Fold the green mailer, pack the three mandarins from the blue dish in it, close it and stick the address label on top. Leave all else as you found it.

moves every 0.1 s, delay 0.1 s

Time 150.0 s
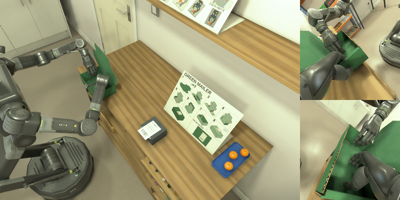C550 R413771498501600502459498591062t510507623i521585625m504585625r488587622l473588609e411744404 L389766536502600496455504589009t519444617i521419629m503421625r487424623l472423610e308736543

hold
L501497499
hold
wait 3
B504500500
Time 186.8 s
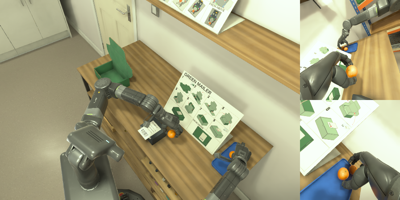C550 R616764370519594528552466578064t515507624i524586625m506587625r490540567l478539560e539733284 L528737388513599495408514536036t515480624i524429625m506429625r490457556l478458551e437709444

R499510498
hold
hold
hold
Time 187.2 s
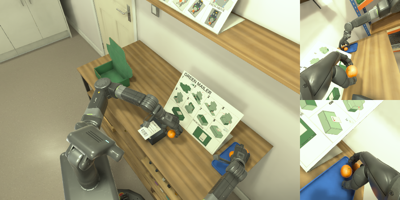C550 R615767370519594528552466578064t515507624i524586625m506587625r490540567l478539560e538734284 L528736388513599495408514536036t515480624i524429625m506429625r490457556l478458551e437709444

Rt500502500i500497500m500497500
Rt500505500i500495500m500495500 L500499499
Ri500495500m500495500
Ri500495500m500495500
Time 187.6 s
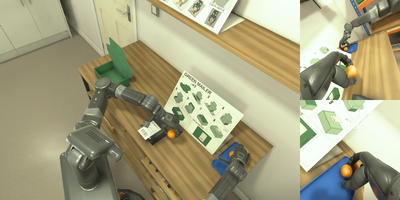C550 R615767370519594528552467578060t515508624i524583625m506583625r490540567l478539560e538734284 L528737388513599495408514536036t515480624i524429625m506429625r490457556l478458551e437709444

Rt500505500i500495500m500495500
Ri500495500m500495500
Rt500505500i500495500m500495500
Rt500505500i500495500m500495500
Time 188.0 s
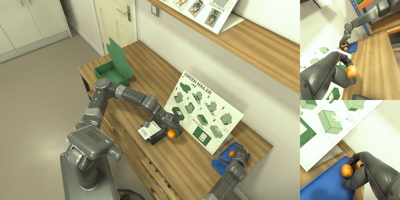C550 R615768370519594528552467578049t515512624i524576625m506577625r490540567l478539560e538734284 L528737388513599495408514536036t515480624i524429625m506429625r490457556l478458551e437709444

Rt500505500i500495500m500495500
Rt500505500i500498500m500495500
R499499499t500505500i500501500m500495500
Rt501500500m500495500
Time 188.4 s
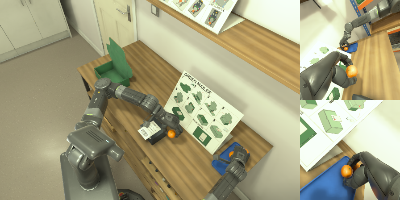C550 R615768370519594528552466578040t515517624i524573626m506571625r490540567l478539560e538734284 L528737388513599495408514536036t515480624i524429625m506429625r490457556l478458551e437709444

Rt500499500m500495500
Rt500504499i500497499m500498499r500500499l501500499
Rt500510499i499495500m500498499r500500497l501500498
Rt501514498i499493499m500497498l501500497
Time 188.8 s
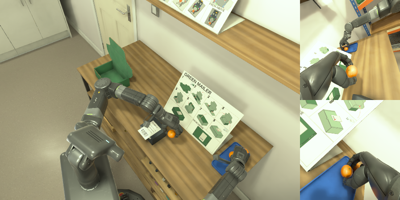C550 R615768370519594528552466578038t515517624i524573625m506569626r490540566l479539560e538734284 L528737388513599495408514536036t515480624i524429625m506429625r490457556l478458551e437709444

Rm500495498r500500497
Rt500510499r500500497l501500497
Rt500508499i500495499r500500497
Rm500496499r500500497l500500498
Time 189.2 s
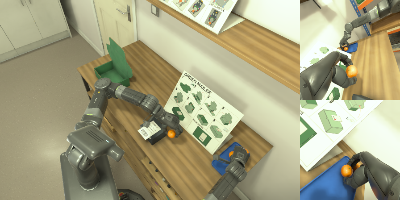C550 R615768370519594528552466578036t515519624i523572625m506569625r490540562l479539556e538734284 L528737388513599495408514536036t515480624i524429625m506429625r490457556l478458551e437709444

Rr500500497l500500498
Rl500500498
R499494499
R499487499r500501498l500501498
R499477498
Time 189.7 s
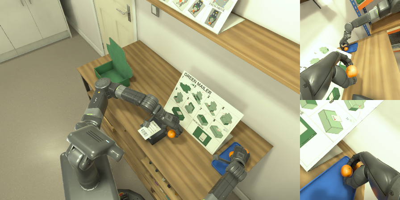C550 R615768370519594528552466578036t515519624i524572625m506569625r490540559l479539553e538734284 L528737388513599495408514536036t515480624i524429625m506429625r490457556l478458551e437709444

R497468496
R490463492r499501499l500501499
R482464487
R475468480
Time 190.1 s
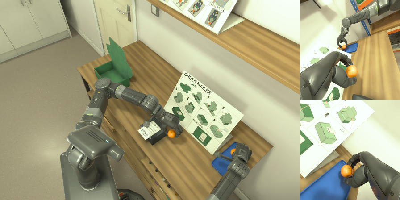C550 R614756369519594528552466578036t515519624i524572625m506569625r490541557l479541552e540733281 L528737388513599495408514536036t515480624i524429625m506429625r490457556l478458551e437709444

R469470475501501500500t500510498i499495499m500495499r500502499e501511466 Lt502488498m499505499
R468474471501502499500t500511498i499494499e498513464
R467480467502504499500t500512498e495516463
R468487463502507499500l500501500
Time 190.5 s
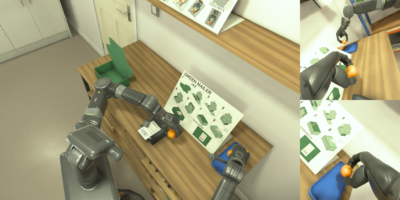C550 R603744360521594529553465577035t515519624i524572625m506568625r490543556l478541551e540738267 L528736388513599495408514536036t516480624i524429625m506428625r490457556l478458551e437709444

R469493460503509498500
R469495457503510498500
R469497456503510498500
R469496456503510497500
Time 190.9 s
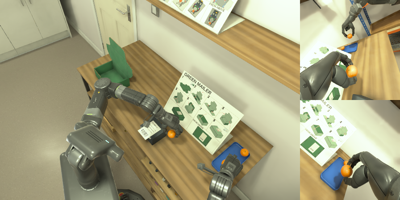C550 R590741345527592529561460569035t514520624i524572625m506569625r490543556l478542551e535746252 L528737388513599495408514536036t516480624i524429625m506429625r490457556l478458551e437709444

R469497456503510497500
R470496457503510497500 Lt500489498
R470497457503510497500
R473497461503509498500
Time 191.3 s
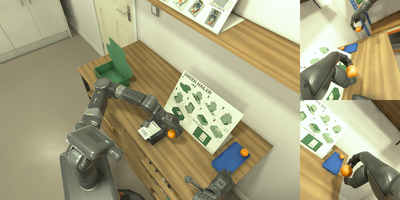C550 R578739327536589529568454557035t514520624i524572625m506569625r490543556l478542551e526753237 L528736388513599495408514536036t516480624i524429625m506429625r490457556l478458551e437709444

R478498469502508498500
R486498480501505499500
R494499491
Rt501510498
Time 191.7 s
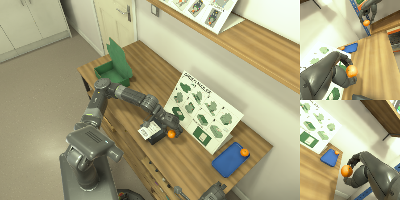C550 R569738314542586528572450548035t514520624i524572625m506569625r490543556l478542551e518755227 L528736388513599495408514536036t516480624i524429625m506428625r490457556l478458551e437709444

Rt501508499i500495499m500496499
hold
hold
R499499499i499496499 B499503501
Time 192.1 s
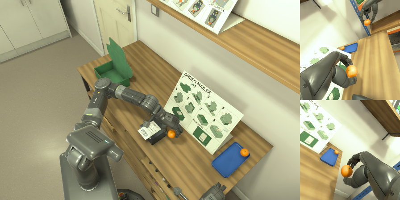C550 R569738314541587528572450548036t515519624i524572625m506568625r490543556l478542551e518755226 L528737388513599495408514536036t516480624i524429625m506428625r490457556l478458551e437709444

B498508502
B497514503
Lt499489498 B496520504
L498499502500500500500 B495526505
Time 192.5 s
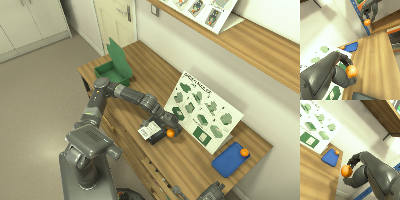C550 R568738316541587528572450548036t515519624i524572625m506568625r490543556l478542551e517755229 L526736390513599495408514536036t516480624i524429625m506428625r490457556l478458551e435709447

B493532506
B492537507
B491541508
B490546509
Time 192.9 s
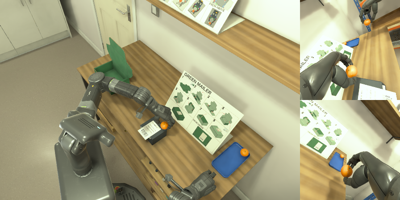C550 R560738330541587529571450550036t515519624i524572625m506568625r490543556l478542551e511755242 L517736403513599495407513534036t515480624i524429625m506428625r490457556l478458551e425709457

B489551510
B488554511
B487558512
B487562512
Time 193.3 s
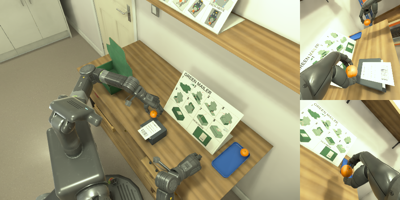C550 R548738351540587530570450552036t515519624i524572625m506568625r490543556l478542551e501755261 L503736423513599496406514531036t515480624i524429625m506428625r490457556l478458551e409709475

B486564513
B485566513
B485569514
B485569514
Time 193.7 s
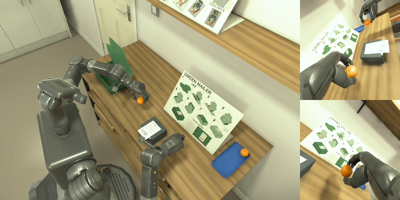C550 R531738378539587532568450554036t515519624i524572625m506568625r490543556l478542551e487755287 L483736448513599496405514528036t515480624i524429625m506428625r490457556l478458551e388709497

B484571514
B484571514
B484570514
Lt502489498m501505499 B484569514
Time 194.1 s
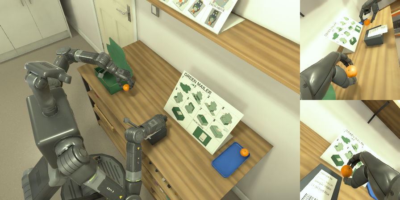C550 R511738408537587533565450557036t515519624i524572625m506568625r490543556l478542551e471755314 L460736476513599497404514524036t515480624i524429625m506428625r490457556l478458551e363709520

B485569514
B486567513
B486565513
B486562512
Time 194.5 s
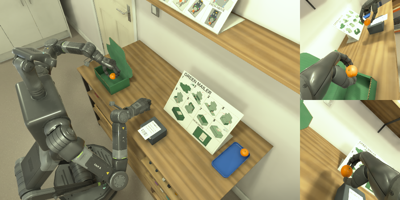C550 R490738435536587535563450560036t515519624i524572625m506568625r490543556l478542551e455755340 L437736501513599497403514520036t516480624i524429625m507428626r490457556l478458551e338709541

B487559512
B488556511
B489552511
B489548510
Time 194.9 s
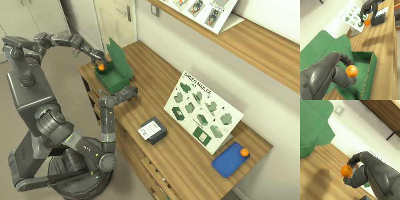C550 R471738459535587536561450562036t515519624i524572625m506568625r490543556l478542551e439755362 L415736523514599498402514516036t516480624i524429625m507428626r490457556l478458551e316709559

B490542508
B492537507
B493533507
B494527506
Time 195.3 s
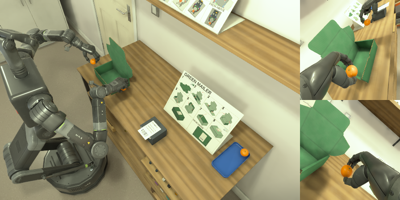C550 R457738475534587537559450563036t515519624i524572625m506568625r490543556l478542551e427755378 L399736538514599498402514514036t516480624i524429625m507428626r490457556l478458551e299709571

B495521504
B497516503
B498510502
hold
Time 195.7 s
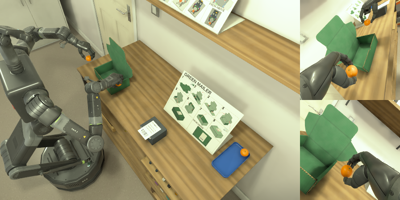C550 R449738484533587537558450564036t515519624i524572625m506568625r490543556l478542551e421755386 L391736545514599498402514513036t516480624i524429625m507428626r490457556l478458551e290709578

hold
hold
R498499505498497501500
R495499512495493502500
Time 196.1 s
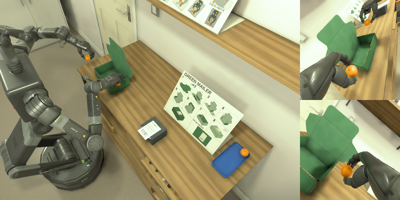C550 R449738484533587537558450564036t515519624i524572625m506568625r490543556l478542551e420755387 L390736546514599498402514512036t516480624i524429625m507428626r490457556l478458551e289709578

R493500519492489504500
R492501524490486505500 L501499500
R492500527489484505500t502509499 L510500496500501501500
R492500527489484505500t502511498i500495499 L522502493501501503500
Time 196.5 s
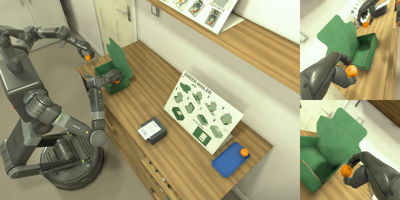C550 R446739491524592532550460576036t515519624i524572625m506568625r490543556l478542551e426752394 L390736546514599498402514512036t516480624i524429625m507428626r490457556l478458551e289709578

R492500527489484506500t502512498i499494499m500495498 L536504489501502505500
R492501526489485506500t501512498 L546505486501502506500
R491501526489485506500t500512498 L550507484501503506500m499506498
R491503525490485505500 L547509485501503505500
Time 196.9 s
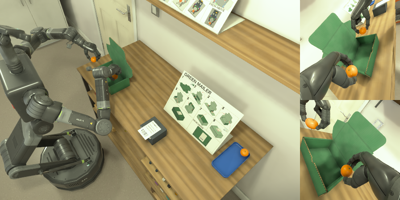C550 R442740502511597520534477591035t516519624i524572625m506568625r490543556l478542551e432745407 L403738543507600499401507515036t516480624i524429625m507428626r490457556l478458551e307712579

R492510522492487504500 L537517488501502504500
R493520517494490503500t500510498i500495499m500496499 L526526491501501503500
R495533510496494502500t500509499m500497499 L514537494
R497543504498497501500t500508499 L506543497501500500500e502517495
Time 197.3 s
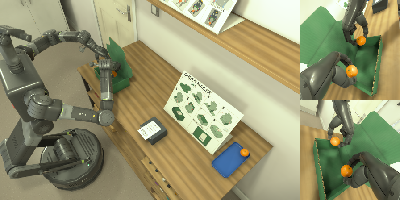C550 R439744511502600509518491598035t516520624i524572625m506568625r490543556l478542551e433741418 L419746538500600499402500518036t516480624i524429625m506428625r490457556l478458551e326715574

R498544501 L501542499
R499539499 L500535499
R500530499 L499526499
R500521499 L499519500
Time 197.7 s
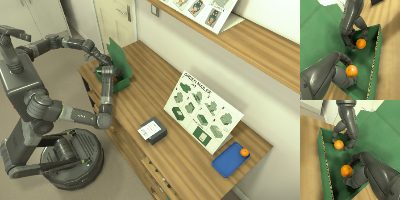C550 R438762513501600507515493599036t515519624i524572625m506568625r490543556l478542551e429748415 L421762537500600500402499518036t516480624i524429625m506428625r490457556l478458551e326722573

R500512499 L500511500
R499508499 L499507499
L499503499
R499502499
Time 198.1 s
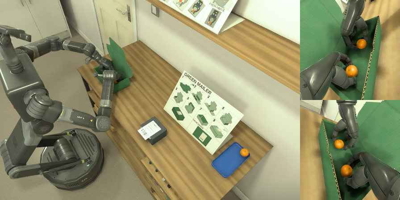C550 R438768513501600507515493599035t515519624i524571625m506568625r490543556l478542551e427751413 L421769537500600500402500518036t516480624i524429625m506428625r490457556l478458551e325725572

Rt501511498m500496499 L500499500
Rt501512498i499495499
hold
Ri499494499m500495499
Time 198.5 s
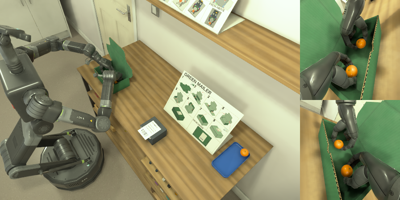C550 R438768513501600508515492599035t515519624i524571625m506568625r490543556l478542551e427751413 L421769537500600500402500518036t516480624i524429625m506429625r490457556l478458551e325725572

hold
L499499500
hold
hold
Lt499489499
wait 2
Rt500506499i500497499m500498499 Lt500494499i500503499m500503499
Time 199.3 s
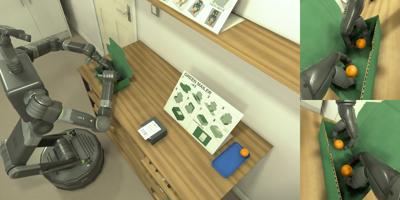C550 R438768513501600508515492599035t515519624i524571625m506568625r490543556l478542551e427751413 L421769537500600500402500518036t515480625i524429625m506429625r490457556l478458551e325725572

R499500500t500499500i500499500m500499500 L500498500t501500500i500499500m500501500
Ri500501500m500501500 L500497500t501501499m500499500
R499495499t500499500i500502500m500502500 L499494499t501501499i500498500m500498500
R497477498t500499500i500503500m500503500 L498480498t500501500i500498500m500497500
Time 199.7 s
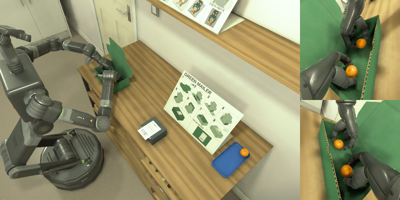C550 R438769513501600507515493599037t515517624i524572625m506568625r490543556l478542551e427751414 L421769537500600500402500518039t515482625i524428625m506428625r490457556l478458551e325725572

R496457497t500498500i500503500m500503500 L497465498t500502500i500497500m500497500
R497449495501501499500t500492500i500508500m500512500r500498503l501498502 L494454498t500508500i500491500m500491500r500501504l501502502
R498453493502502499500t500489500i500512500m500516500r500497504l500499503 L491453499t500510500i500488500m500488500l501503503e499478507
R501462488503505498500t500492500r500498506l501498505 L485458501500500498500r500502507l500502505e490479508
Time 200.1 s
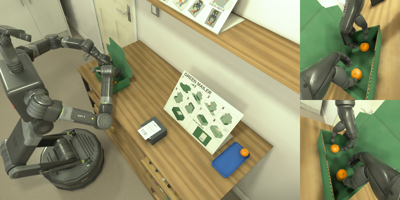C550 R437755512501600508516492598045t515515624i524576625m506573625r490543557l478542552e430746416 L420757537500600500402500518046t516485624i524424625m506423626r490457557l478459551e325720573

R503471483505508498500r500500504l500499504 L477465505499499497500
R506482478508512496500r500500503 L466473509499498496500r500500503l500500503
R507490476510514495500r500500502l500500502 L458481512499498495500r500500502
R508493474511515495500r500500502 L454485514499498495500r500500502l501500502
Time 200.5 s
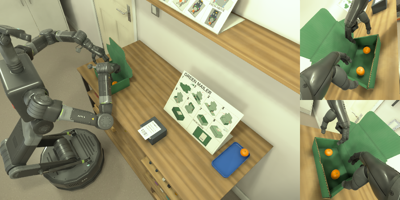C550 R439743506506599515526484595064t515507624i524586625m506587625r490541563l478540557e432744412 L411743539504600500401504517064t515493624i524414625m506413625r490459563l478461556e316713577

R509494474511515495500r500500502l501500502 L454487515499498495500
R510495473511516495500r500500502 L461490513499498495500r500500502l500500502
R509495474511515495500 L472493509499498497500
R509495474510515495500 L486496504l500500501
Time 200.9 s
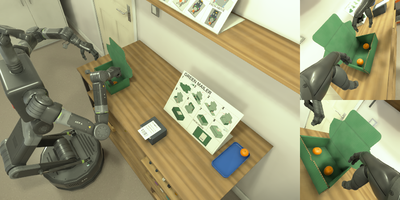C550 R443740496518594528544467584065t515507624i524586625m506587625r490540565l479540559e428749399 L393737545512599499402512514064t515493624i524414625m506413625r490459565l479461558e293710579

R509495475510515495500 L495498501500500500500
R508496479509513496500l500499501 L500499499
R505497485506509496500
R502498492503505498500
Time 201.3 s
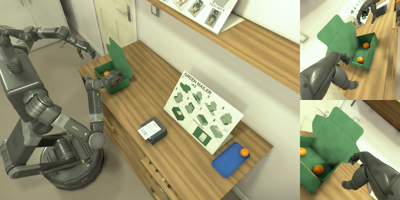C550 R447738486531588537557452566065t515507624i524586625m506587625r490540566l479539559e421755388 L390736546513599499402514513064t515493624i524414625m506413625r490459566l478461559e288709578

R501499496
R500500499500500500500
hold
hold
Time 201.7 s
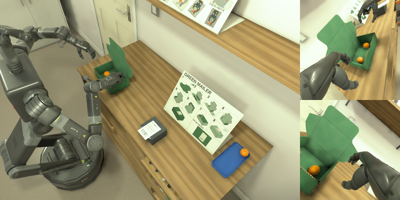C550 R448738485534587537558450564065t515507624i524586625m506587625r490540566l479539560e421755387 L390736546513599499402513513064t515493624i524414625m506413625r490459566l478461559e288709578

hold
hold
R499499500
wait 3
B500499500
B500495501
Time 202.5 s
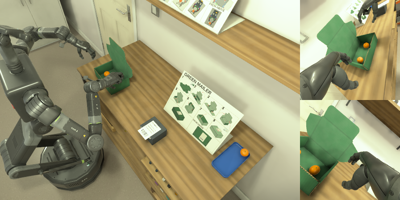C550 R448738485534587537558450564065t515507624i524586625m506587625r490540566l479539560e421755387 L390736546513599499402513513064t515493624i524414625m506413625r490459566l478461559e288709578

B501488501
B501480501
B502474501
B502468502
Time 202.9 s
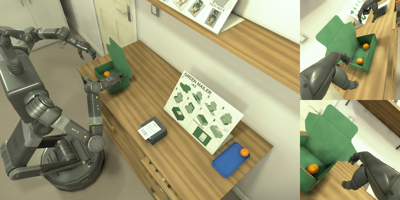C550 R450738482534587537558450564065t515507624i524586625m506587625r490540566l479539560e424755383 L392737543514599498402514512064t515493624i524414625m506413625r490459566l478461559e291709575

B502462503
B502456503
B503450503
B504446503
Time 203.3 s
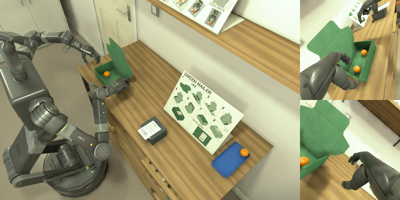C550 R460738470533587537558450565065t515507624i524586625m506587625r490540566l479539560e434755372 L401737531513599499402514512064t515493624i524414625m506413625r490459566l478461559e300709562

B504442504
B504438504
B504433504
B504431504
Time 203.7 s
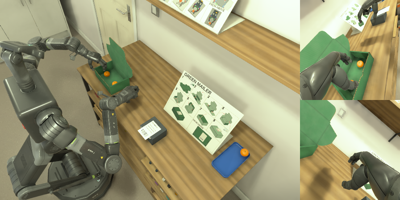C550 R475738453533587538557450565065t515507624i524586625m506587625r490540566l479539560e450755354 L416737513513599499402513511064t515493624i524414625m506413625r490459566l478461559e314709543

B504430505
B505428505
B505428505
B505426505
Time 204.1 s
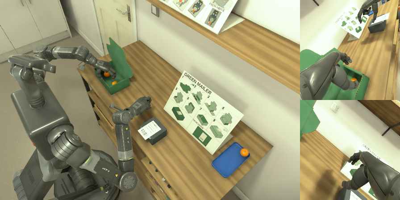C550 R494738431532587538556450566065t515507624i524586625m506587625r490540566l479539560e470755333 L434736490513599499401513509064t515493624i524414625m506413625r490459566l478461559e331709519

B504427505
B504427504
B505429504
L499499500 B505431504
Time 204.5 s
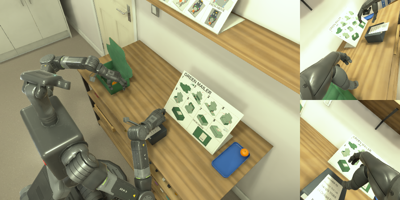C550 R513738409532587539555450567065t515507624i524586625m506587625r490540566l479539560e491755310 L452736467513599499401513508064t515493624i524414625m506413625r490459566l478461559e350709495

B504434504
B504438504
B504441504
B503446504
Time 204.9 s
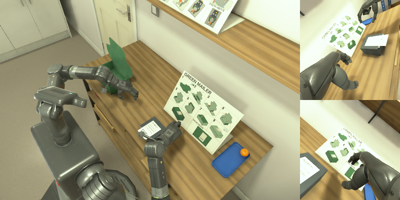C550 R532738389531587539555450567065t515507624i524586625m506587625r490540566l479539560e510755290 L470736447513599499401513507064t515493624i524414625m506413625r490459566l478461559e367709473

B503451503
B503456503
B502462502
B502468502
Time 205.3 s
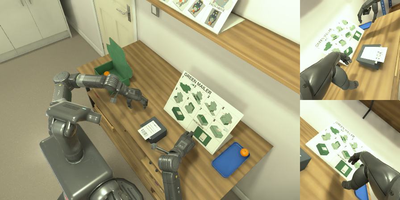C550 R546738374531587540554450568065t515507624i524586625m506587625r490540566l479539560e525755275 L483736432513599500401513506064t515493624i524414625m506413625r490459566l478461559e380709457

B502474502
B501481502
B500487501
hold
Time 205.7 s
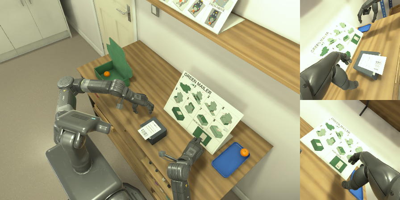C550 R553738366530587540554450568065t515507624i524586625m506587625r490540566l479539560e533755267 L491736423513599500401513505064t515493624i524414625m506413625r490459566l478461559e387709448

hold
hold
hold
hold
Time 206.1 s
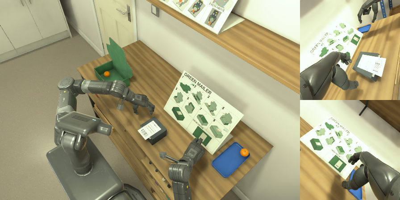C550 R554738366531587540553450568065t515507624i524586625m506587625r490540566l479539560e534755266 L491736423513599500401513505064t515493624i524414625m506413625r490459566l478461559e387709447

hold
R511499496500501501500
R523500494499502501500
R537500491498502502500
